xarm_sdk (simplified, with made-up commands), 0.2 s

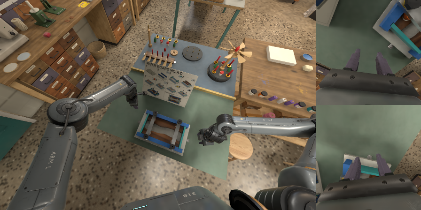R 227 -312 952, 0 0 -100, -99 11 0, 46. L 570 89 952, 0 0 -100, -100 10 0, 46. Base. Head -12 67. Camera 217 -12 1706, 38 -8 -92, -20 -98 0
right.set_servo_cartesian([227.0, -311.6, 951.8, 180.0, -0.1, -96.5])
right.set_gripper_position(412)
left.set_servo_cartesian([570.1, 88.5, 951.8, 179.8, -0.3, -95.6])
left.set_gripper_position(415)
base.move(0.0, 0.0, 0.0)
head.move(-11.6, 67.0)

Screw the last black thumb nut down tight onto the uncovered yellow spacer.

finish()
